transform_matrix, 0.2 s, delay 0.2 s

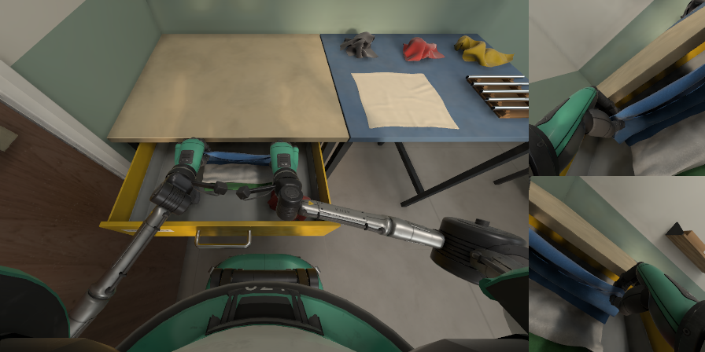R 484 -34 734, 56 1 -83, 83 1 56, 1, tips 16 41 123, 21 55 125, 4 58 125, -13 51 122, -28 53 109. L 493 185 736, 56 0 -83, -83 0 -56, 0, tips 15 -38 125, 21 -52 126, 4 -49 126, -13 -47 122, -28 -49 109. Base. Head 0 50. Camera 163 0 1201, 47 0 -88, 0 -100 0
right matrix: -0.011 0.831 0.556 0.484 1.000 0.006 0.012 -0.034 0.007 0.556 -0.831 0.734; gripper: 0.001; thumb: 0.016 0.041 0.123; index: 0.021 0.055 0.125; middle: 0.004 0.058 0.125; ring: -0.013 0.051 0.122; little: -0.028 0.053 0.109
left matrix: -0.002 -0.832 0.555 0.493 -1.000 -0.001 -0.005 0.185 0.005 -0.555 -0.832 0.736; gripper: 0.000; thumb: 0.015 -0.038 0.125; index: 0.021 -0.052 0.126; middle: 0.004 -0.049 0.126; ring: -0.013 -0.047 0.122; little: -0.028 -0.049 0.109
base: 0.000 0.000 0.000
head: 0.001 0.872

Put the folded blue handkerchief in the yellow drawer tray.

right matrix: -0.011 0.844 0.536 0.483 1.000 0.006 0.012 -0.034 0.007 0.536 -0.844 0.723; gripper: 0.000; thumb: 0.016 0.042 0.123; index: 0.021 0.053 0.124
left matrix: -0.002 -0.845 0.535 0.492 -1.000 -0.001 -0.005 0.185 0.005 -0.535 -0.845 0.726; thumb: 0.016 -0.048 0.122; index: 0.020 -0.046 0.124; middle: 0.004 -0.046 0.124; little: -0.028 -0.050 0.109
